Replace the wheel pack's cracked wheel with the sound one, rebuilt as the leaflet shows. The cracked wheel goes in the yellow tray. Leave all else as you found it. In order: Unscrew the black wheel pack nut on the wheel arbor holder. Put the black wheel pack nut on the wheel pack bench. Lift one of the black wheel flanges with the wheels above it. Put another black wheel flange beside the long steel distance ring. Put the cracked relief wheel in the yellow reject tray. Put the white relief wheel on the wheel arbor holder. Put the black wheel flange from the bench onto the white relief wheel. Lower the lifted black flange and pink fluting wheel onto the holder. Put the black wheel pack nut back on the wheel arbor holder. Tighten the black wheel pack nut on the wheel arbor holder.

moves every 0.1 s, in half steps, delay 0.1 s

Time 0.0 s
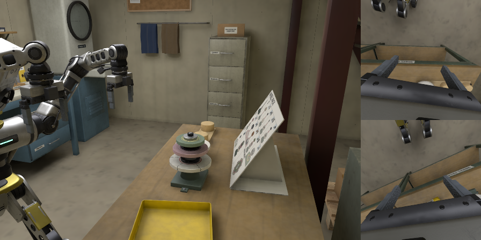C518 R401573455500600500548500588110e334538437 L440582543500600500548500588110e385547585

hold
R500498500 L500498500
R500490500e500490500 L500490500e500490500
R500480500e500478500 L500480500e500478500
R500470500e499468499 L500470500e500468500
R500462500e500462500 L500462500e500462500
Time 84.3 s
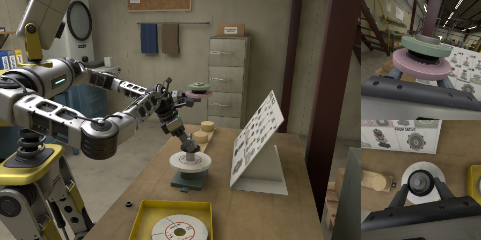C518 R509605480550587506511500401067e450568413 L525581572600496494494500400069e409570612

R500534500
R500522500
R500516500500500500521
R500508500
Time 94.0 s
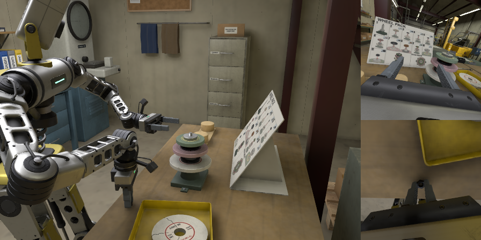C518 R459633443500600500496500400018e424574380 L495596521590496457457500410086e410582605

R500418500500492500500
R500404500500490500500
R500396500500488500500
R500396500499488501500
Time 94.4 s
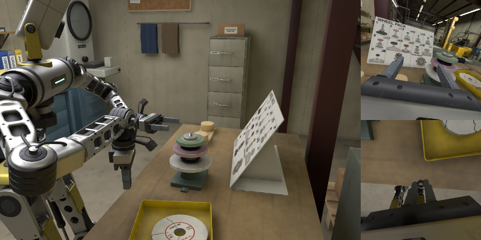C518 R459613443500600500503500400018e427566379 L495596521590495457457500410086e410582605

R507396504499486501500
R516400512500484500500e533440511
R531410525500484500500e544420523
R548422537499484501500e550418537
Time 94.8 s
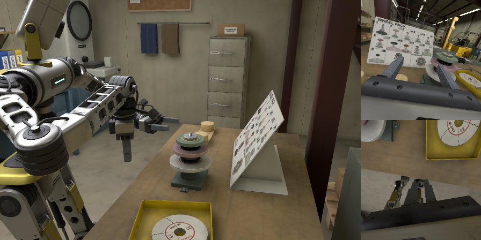C518 R463591445500600500515500401018e434554381 L495596521590495458457500410086e410582605

R565444550500482500500e554432551
R577466558501482499500e552448562 Le501500499
R582484562501484499500e550470571
R584496562500486500500
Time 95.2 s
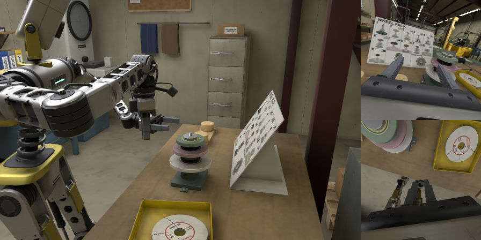C518 R479582457500600500527500404018e446542395 L495596521590495458458500409086e410582605

R586502563501486499500
R585506564501484499500
R586506563500484497500
R583506563500486497500
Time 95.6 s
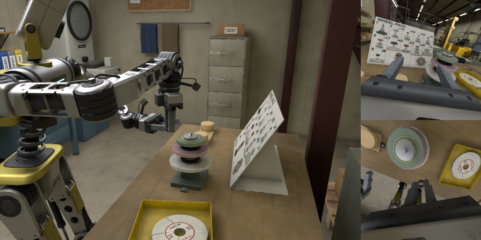C518 R497583471499600500538500408018e454541415 L495596521590496458458500409086e410582605

R574510555500488497500
R561516543501490499500
R535522523501494499500
R512526508
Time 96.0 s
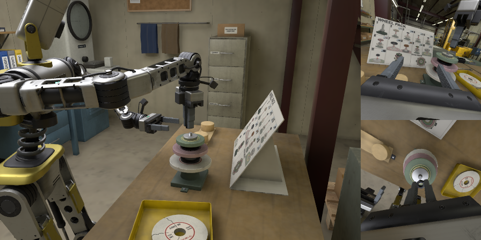C518 R509585481499600500545501411018e457541432 L495596521590496458458500409086e410582605

R503520500
hold
hold
hold
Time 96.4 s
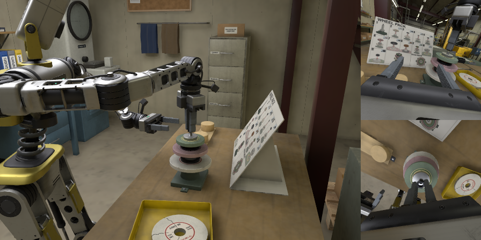C518 R510588481500600500545500411018e457542432 L495596521590496457457500410086e410582605

hold
hold
R500502500
hold
R501502499
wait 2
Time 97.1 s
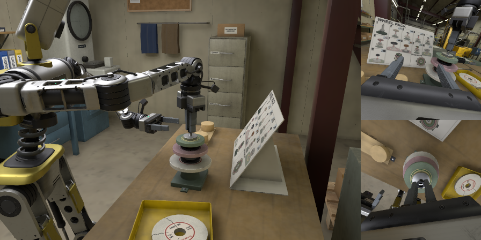C518 R510588480500600500545500411018e457542432 L495596521590496457457500410086e410582605

hold
R500502500
R497504500
R497506500
R500508500
R500508500
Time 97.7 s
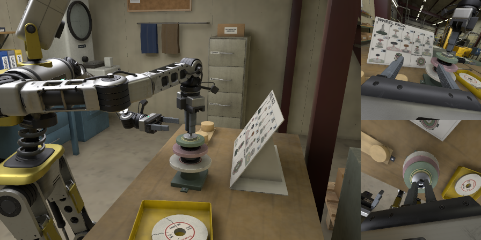C518 R509589480500600500545500411018e457543432 L495596521590496457457500410086e410582605

R500508500
hold
hold
hold
R500504500499548501500e497496500
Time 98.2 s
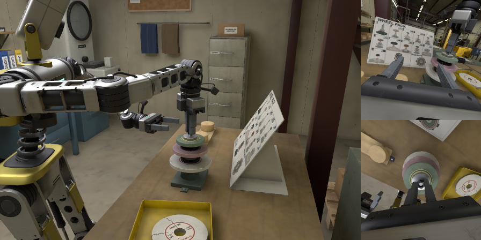C518 R510590481500600500545500411018e457543431 L495596521590495457457500410086e410582605

R500504500499596501500
R500504500500612500500
R500504500500614500500
R500504500499616501500e497500500
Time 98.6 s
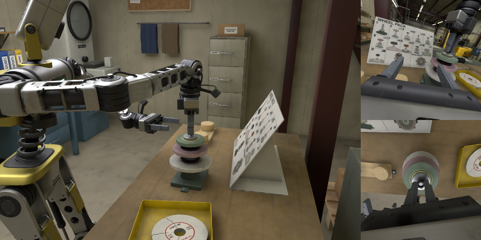C518 R510590481500600500481500402018e457543432 L495596521590496457457500410086e410582605

R499504501499616501500 Le504494501
R500504500500616500500
R500504500500616500500
R500504500501616501500
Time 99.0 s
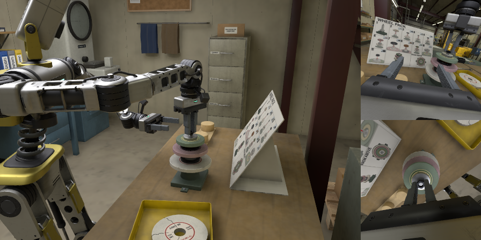C518 R510590481500600500413500451018e457543432 L495596521590495458457500410086e411581605

R501504501501616501500
R501504501499616501500e497500503
R501504501500616500500
R501504501500616500500
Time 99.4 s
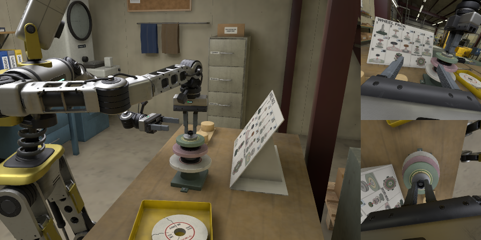C518 R510590481500600500406500535018e457544432 L495596521590495458457500410086e411581605

R501504501501614501500
R500504500500614500500e500500500 Le501500501
R501504499500614500500
R501504499500614500500
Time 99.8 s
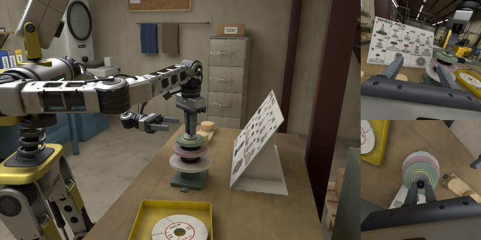C518 R510590481500600500465500594018e457544432 L495596521590495458457500410086e411581605

R501504499500616500500
R501504499500616500500e501502499
R501504499500616500500
R501504499500614500500
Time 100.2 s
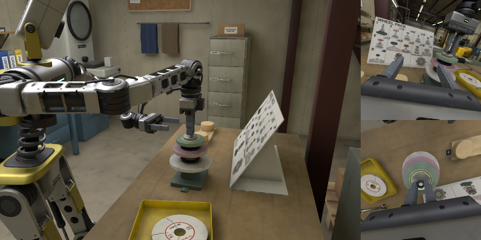C518 R510590481500600500548500588018e457545432 L495596521590495458457500410086e411581605

R501504499500614500500e500502497
R501504499500616500500
R500504500500616500500
R500504500500614500500
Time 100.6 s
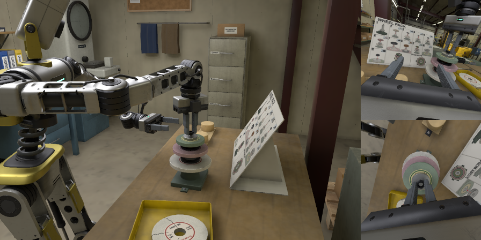C518 R510590480500600500598500520018e457546432 L495596521590495458457500410086e411581605

R499504499500606500500e501504499
R499504499500568500500
hold
R500504500500504500500
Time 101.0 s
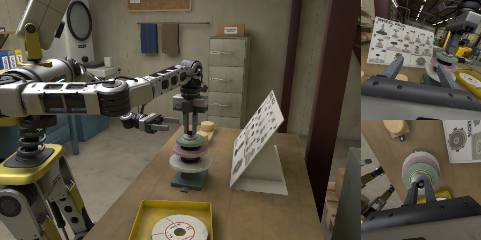C518 R510590480500600500592500460018e457546432 L495596521590496457457500410086e411581605

hold
R500500500
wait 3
R499502499500498500513
R499502499500496500500
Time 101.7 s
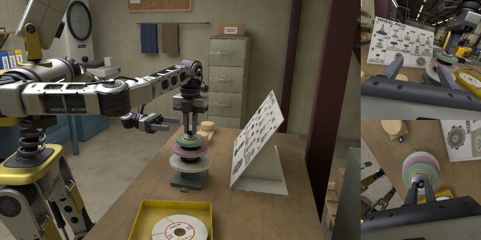C518 R510590480500600500591500459018e457546432 L495596521590496457457500410086e411581605

hold
R501498501500490500500
R501496501500450500500
R501498501500408500500
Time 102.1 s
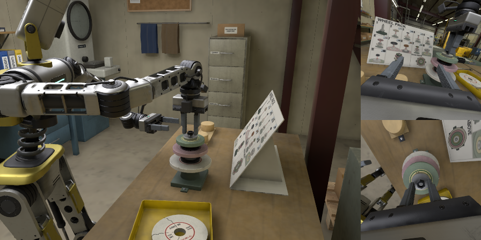C518 R510590480500600500595500468031e457546432 L495596521590496457457500410086e411581605

R500500500500390500500
R500500500500386500500e500494497
R500500500500384500500
R500500500500384500500
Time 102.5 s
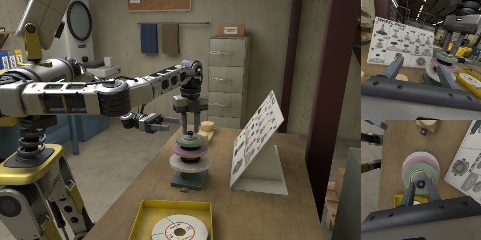C518 R510590481500600500588500547031e457545432 L495596521590495457457500410086e411581605

R500500500500384500500
R500500500500384500500e501496499
R500500500500384500500
R500500500500384500500
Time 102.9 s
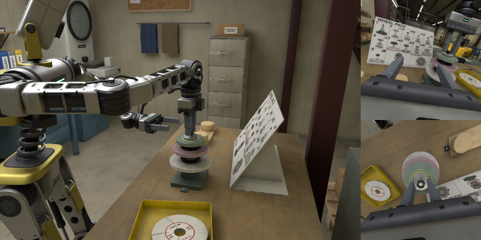C518 R510590481500600500520500598031e457545432 L495596521590496457457500410086e411581605

R500500500500386500500
R500500500500386500500e500492500 Le500502500
R500500500500384500500
R500498500500384500500
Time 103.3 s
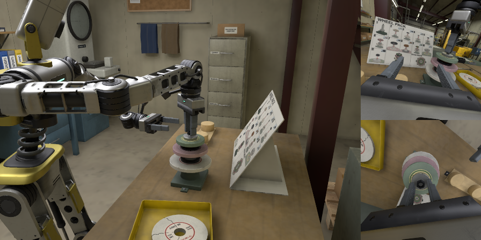C518 R510590481500600500439500579031e457544432 L495596521590496457457500410086e411581605

R500500500500384500500
R500502500500384500500
R500502500500384500500e499494499
R500500500500384500500
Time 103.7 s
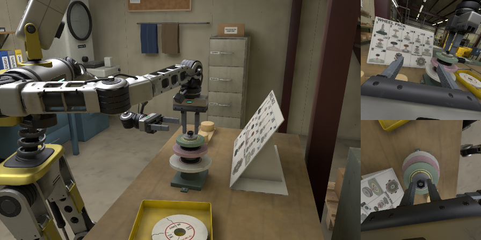C518 R510590481500600500400500504031e457544432 L495596521590496457457500410086e411581605

R500498500500386500500
R500500500500386500500
R500500500501384499500
R500500500501384499500e498494496 Le499500501
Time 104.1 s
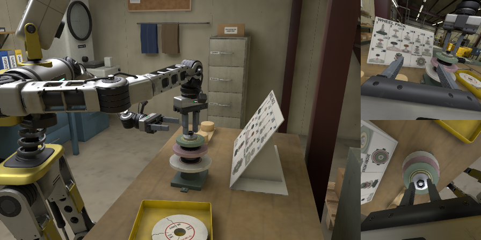C518 R510590481500600500432500426031e457544432 L495596521590496458457500410086e411581605

R500500500500384500500
R500500500500392500469
R500500500500434500500
hold
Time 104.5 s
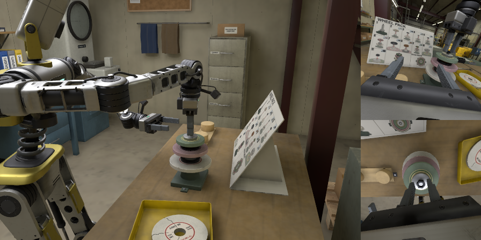C518 R510590480500600500506500400019e457543432 L495596521590496457457500410086e411581605

hold
R500500500500510500500
R500500500500550500500
R500500500500594500500e498496496
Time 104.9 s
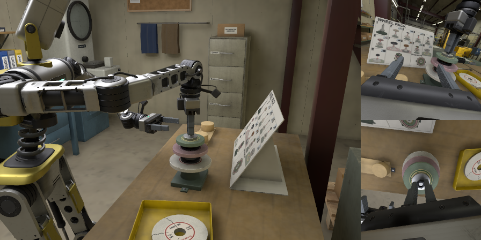C518 R510590481500600500502500400018e457544432 L495596521590496457457500410086e411581605

R500500500500612500500
R500500500500614500500
R500500500500616500500
R500500500500616500500
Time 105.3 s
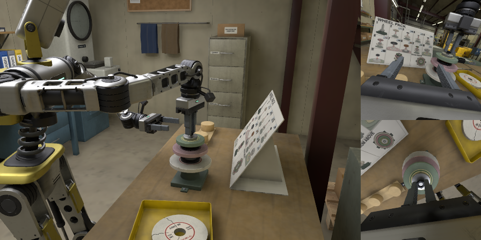C518 R510590481500600500428500431018e457544432 L495596521590496457457499410086e411581605

R500500500500616500500e500496500 Le501500501
R500500500500616500500
R500500500500616500500
R499500499499616501500
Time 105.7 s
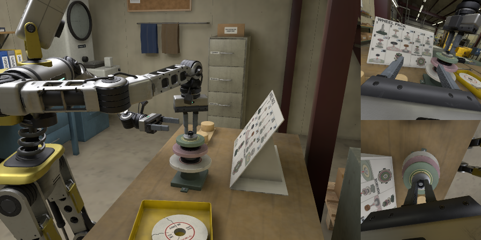C518 R510590481500600500401500511018e457544432 L495596521590496458457500409086e411581605

R499500499499616501500
R499500499500616500500e500498500 Le501500501
R499500499500616500500
R499500499500614500500
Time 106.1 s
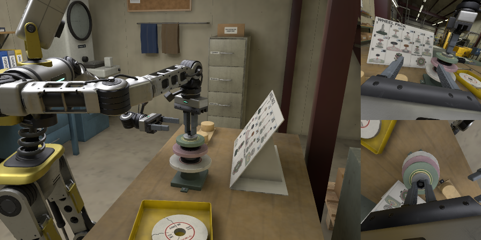C518 R510590481500600500444500583018e457544432 L495596521590495458457500409086e411581605

R499500499500614500500
R499500499501616501500e503498503
R499500501501616501500
R499500501500616500500
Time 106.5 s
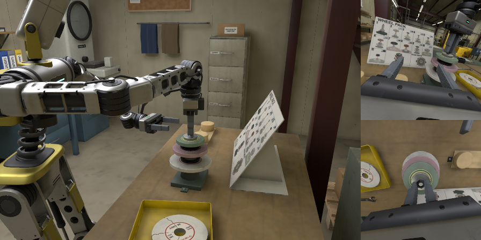C518 R510590480500600500527500596018e457545432 L495596521590495458457499409086e411580605

R499500501500616500500
R499500501501616501500e501500499
R499500501501616501500
R499500501500616500500
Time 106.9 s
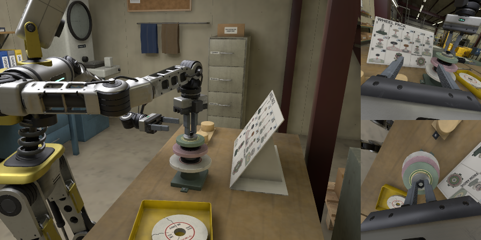C518 R510590480500600500591500541018e457546432 L495597521590496457457500410086e411581605

R499500501500614500500
R499500501500606500500 L500500500
R500500500500568500500e501498501
hold
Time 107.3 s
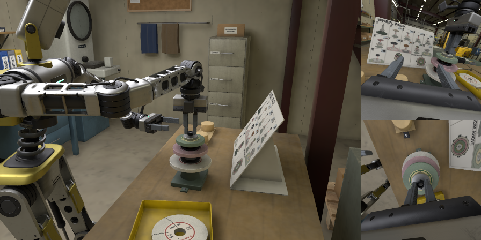C518 R510591480500600500593500463018e457546432 L495596521590496458457500409086e411581605

R500500500500504500500
hold
hold
R500498500500498500513
hold
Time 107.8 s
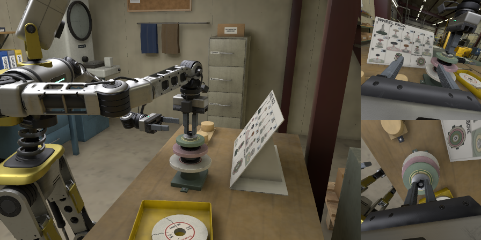C518 R510591480500600500591500459018e457546432 L495596521590496458457500410086e411581605

R500498500500498500500
R500500500500488500500
R500502500500450500500
R500502500500408500500
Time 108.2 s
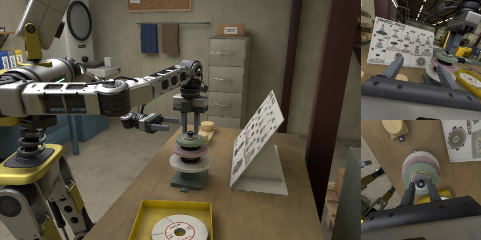C518 R510590480500600500595500468031e457546432 L495596521590496457457500410086e411581605

R500500500500388500500
R500500500500386500500e501492499
R500500500500384500500
R500500500500384500500
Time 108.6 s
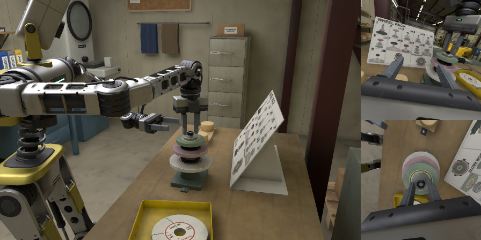C518 R510591481500600500588500547031e457545432 L495596521590496457457500410086e411581605

R500500500500384500500
R500500500500384500500
R500500500500386500500e501492499
R500500500500386500500
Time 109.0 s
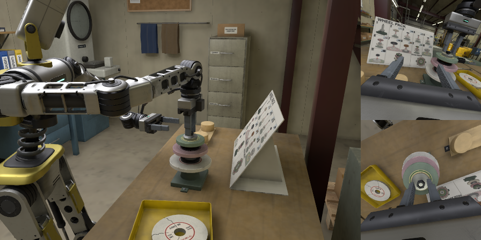C518 R510591481500600500520500598031e457545432 L495596521590495457457500410086e411581605

R500498500500384500500
R500500500500384500500
R500500500500384500500
R500500500500384500500e500494500 Le501500501
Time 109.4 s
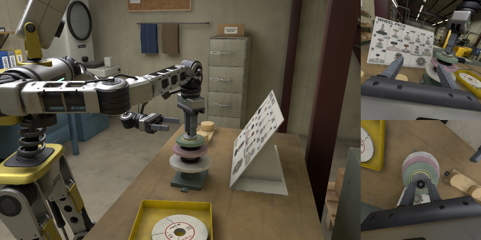C518 R510590481500600500438500579031e457545432 L495596521590496457457500410086e411581605

R500500500500384500500
R501500499500386500500
R500500500500386500500
R499500501500384500500e500494497 Le500502500
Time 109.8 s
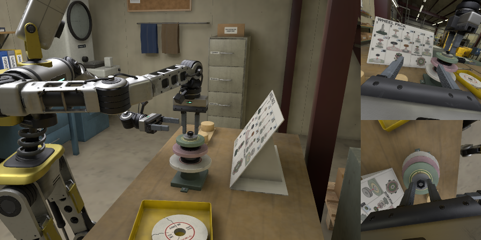C518 R510590480499600500400499504031e457544432 L495596521590496457457500410086e411581605

R499500501500384500500
R501500499501384499500
R500500500501384499500
R500500500500384500500
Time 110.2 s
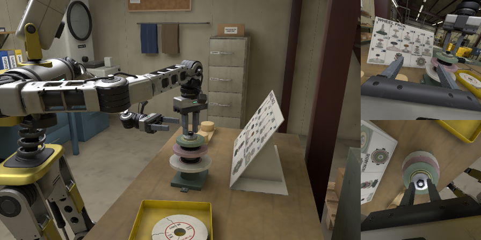C518 R510590481500600501433500426031e457544432 L495596521590495457457500410086e411581605

R500500500499384499500e500492500
R500500500500394500469
R501500499500434500500
hold
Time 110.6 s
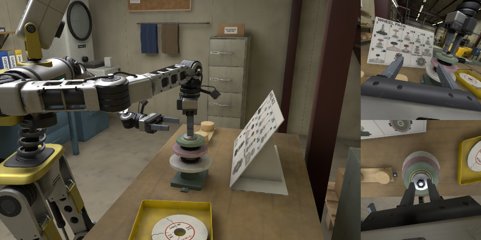C518 R510590481500600500506500400019e457543432 L495596521590495458457500410086e411581605

hold
R500500500500512500500
R500500500500552500500
R500500500500592500500
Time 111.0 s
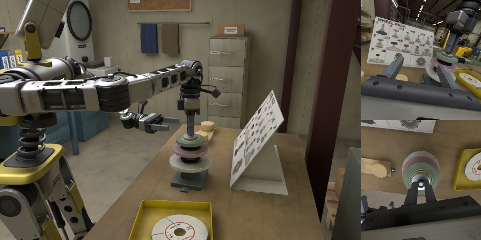C518 R510590481500600500502500400018e457543432 L495596521590496457457500410086e411581605

R500500500500612500500e501498501
R500500500500616500500
R500500500500616500500
R500500500500614500500
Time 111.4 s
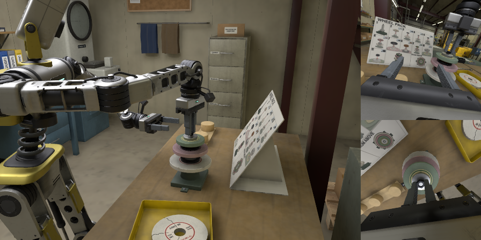C518 R510590481500600500427500431018e457544432 L495596521590495457457500410086e411581605

R500500500500614500500e499500499
R500500500500616500500
R500500500499616501500
R499500499499616501500
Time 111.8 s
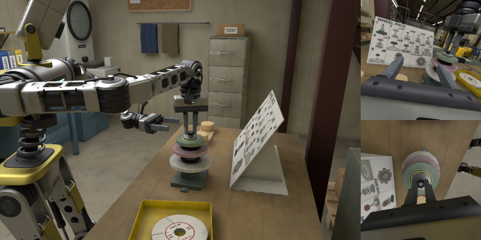C518 R510590481500600500401500511018e457544432 L495596521590496457457500410086e411581605

R499500499500616500500e500498497
R499500499500616500500
R499500499500616500500
R499500499500616500500
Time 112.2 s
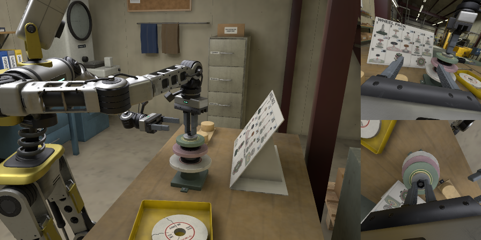C518 R510591481500600500444500583018e457545432 L495596521590495458457500410086e411581605

R499500499500616500500e501502499
R497500500500616500500
R497500500501614501500
R497500500501614501500e503500500
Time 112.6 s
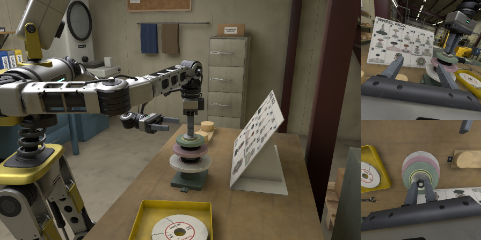C518 R510591480500600500528500596018e457546432 L495596521590496457457500410086e411581605

R499500501500616500500
R499500501500616500500
R499500501500616500500
R499500501500616500500e500500500
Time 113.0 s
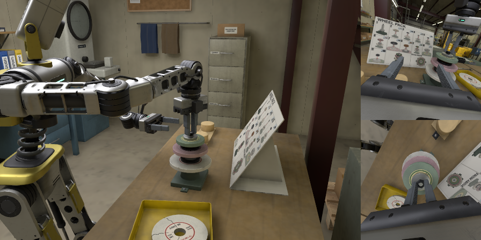C518 R510591480500600500591500541018e457546432 L495596521590496457457500410086e411581605

R499500501500616500500
R499500501500606500500
R499500501500566500500
R500500500500524500500
